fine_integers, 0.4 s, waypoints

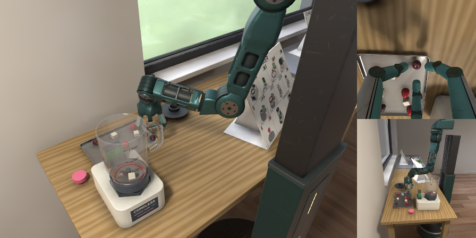R 405 176 57, 0 0 -100, -87 50 0, 40, tips 0 -28 153, 25 14 153, -25 14 152. Base. Camera -329 646 742, 62 -51 -59, -65 -76 -2
40514,17588,5710,15712,-27200,-31,4016,0,-2819,15266,2459,1420,15278,-2473,1428,15248,0,0,0

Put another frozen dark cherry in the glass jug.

40428,17567,3352,15621,-27331,35,2779,0,-2194,15171,1861,1048,15189,-1922,1183,15156,-10,0,-2
